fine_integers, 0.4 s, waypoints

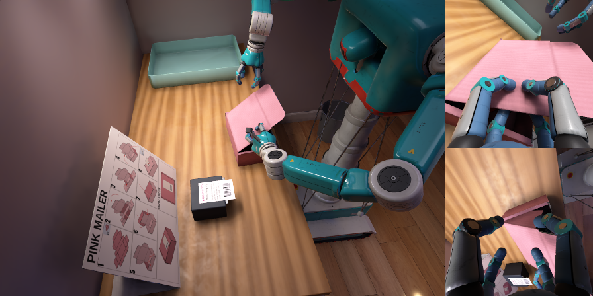R 457 -106 212, 19 3 -98, -42 91 -5, 60, tips 0 -37 123, 37 0 123, 0 37 123, -37 0 123. L 457 105 130, 9 -94 -32, -12 -33 94, 9, tips 0 14 120, 15 0 120, 0 -8 120, -9 0 118. Base. Camera 605 751 795, -2 -66 -75, -99 9 -6
45683,-10587,21216,-6370,28820,-192,6044,0,-3689,12306,3669,0,12297,0,3695,12334,-3687,0,12300,45682,10467,13000,18974,-528,1613,887,0,1443,11960,1511,0,11991,0,-784,12041,-877,0,11761,0,0,0

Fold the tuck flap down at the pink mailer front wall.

43617,-435,21737,-10197,27712,-921,6003,0,-3694,12319,3676,0,12339,0,3707,12343,-3704,0,12312,45280,10612,12147,19262,-1313,2179,0,0,395,11371,-517,0,10739,0,1239,10561,411,0,10912,10,0,0
